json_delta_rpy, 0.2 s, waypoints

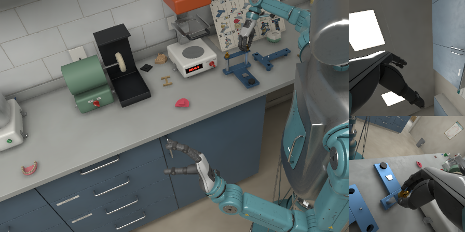R 253 -637 1023, 0 0 -100, 61 79 0, 22, tips 15 28 125, 24 64 125, 7 64 125. L 498 217 1237, 97 -6 22, 23 9 -97, 96, tips 15 12 123, 21 -106 124, 4 -106 125. Base. Camera 328 694 1899, 19 -68 -71, -98 -13 -14

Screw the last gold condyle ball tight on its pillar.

{"right": {"position": {"x": 0.4, "y": 0.2, "z": -1.1}, "rotation": {"roll": -0.1, "pitch": 0.1, "yaw": -0.2}, "grip": 0.19, "thumb": {"thumb_x": -0.1, "thumb_y": 3.9, "thumb_z": -1.0}, "index": {"index_x": 0.0, "index_y": -1.7, "index_z": 0.0}, "middle": {"middle_x": -1.0, "middle_y": -0.6, "middle_z": -0.5}}, "left": {"position": {"x": 0.9, "y": 0.0, "z": 0.1}, "rotation": {"roll": 0.1, "pitch": -0.8, "yaw": 0.0}}, "base": {"forward": 0.2, "left": 0.7, "turn_left": 0.0}}
